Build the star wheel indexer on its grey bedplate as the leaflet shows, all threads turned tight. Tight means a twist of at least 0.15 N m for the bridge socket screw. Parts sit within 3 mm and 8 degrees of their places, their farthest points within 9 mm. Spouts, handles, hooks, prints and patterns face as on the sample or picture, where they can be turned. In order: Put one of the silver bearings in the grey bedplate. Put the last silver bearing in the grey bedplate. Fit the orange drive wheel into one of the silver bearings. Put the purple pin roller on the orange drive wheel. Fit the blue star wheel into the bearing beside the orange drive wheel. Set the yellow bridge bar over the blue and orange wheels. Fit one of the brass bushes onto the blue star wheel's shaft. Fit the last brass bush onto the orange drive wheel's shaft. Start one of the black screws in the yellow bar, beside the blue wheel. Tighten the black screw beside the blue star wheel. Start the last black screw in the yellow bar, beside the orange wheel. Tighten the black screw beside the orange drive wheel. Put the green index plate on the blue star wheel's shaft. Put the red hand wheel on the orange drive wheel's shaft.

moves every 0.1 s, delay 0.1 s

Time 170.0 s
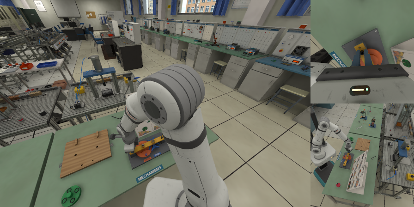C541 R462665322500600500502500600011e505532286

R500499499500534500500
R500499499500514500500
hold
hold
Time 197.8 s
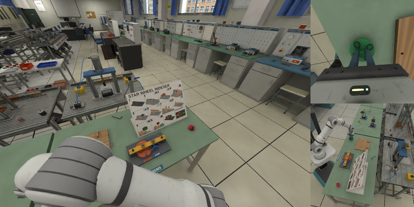C541 R391674270500600500469500595020e463556263

R537474524500493499500
R543480528500489500500
R547487530500486500500
R547490530500483500500
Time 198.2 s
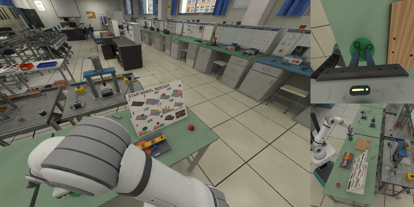C541 R404664278500600500460500592020e475545267

R547491530500481499500
R546491529500481499500
R546492529500481499500
R545492529501480500500
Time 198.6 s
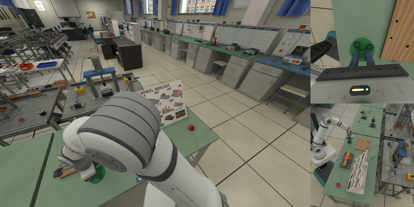C541 R423660291500600499439500579020e488537272

R546492529501480500500
R546492529500480500500
R546492530500480499500
R546492530500480499500
